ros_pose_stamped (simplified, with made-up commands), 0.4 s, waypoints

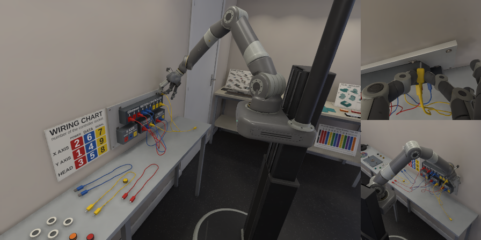R 664 -358 1137, 61 7 -79, -39 -84 -38, 10, tips 0 -18 176, 30 99 175, 0 15 178, -30 98 175. Base. Camera 250 907 1523, 19 -89 -41, -97 -23 6
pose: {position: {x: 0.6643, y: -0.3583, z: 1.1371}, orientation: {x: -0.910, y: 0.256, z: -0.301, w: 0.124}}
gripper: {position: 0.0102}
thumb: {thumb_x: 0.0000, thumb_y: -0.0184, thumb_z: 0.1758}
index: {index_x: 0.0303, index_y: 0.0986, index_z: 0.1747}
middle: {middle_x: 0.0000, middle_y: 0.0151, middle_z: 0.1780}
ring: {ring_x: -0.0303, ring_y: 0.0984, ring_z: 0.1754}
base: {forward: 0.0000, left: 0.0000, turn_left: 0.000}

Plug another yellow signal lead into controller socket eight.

pose: {position: {x: 0.6633, y: -0.3565, z: 1.1319}, orientation: {x: -0.883, y: 0.266, z: -0.372, w: 0.102}}
gripper: {position: 0.0000}
thumb: {thumb_x: 0.0000, thumb_y: -0.0117, thumb_z: 0.1732}
index: {index_x: 0.0303, index_y: 0.0941, index_z: 0.1767}
middle: {middle_x: 0.0000, middle_y: 0.0060, middle_z: 0.1748}
base: {forward: -0.0004, left: -0.0001, turn_left: 0.000}
